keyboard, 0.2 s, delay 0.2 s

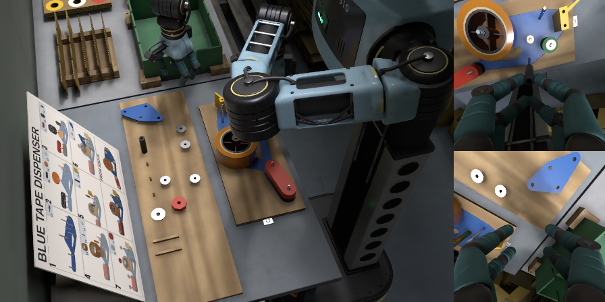R -133 932 969, 0 100 0, -74 0 67, 43, tips 19 -29 131, 19 30 131, -19 29 131, -19 -29 131. L 93 919 882, 0 100 0, 0 0 100, 8, tips 19 12 130, 19 -13 130, -19 -7 131, -19 4 130. Base. Camera 1063, -1 79 61, 100 1 0

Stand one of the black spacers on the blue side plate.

R> x1 L> f4 x8
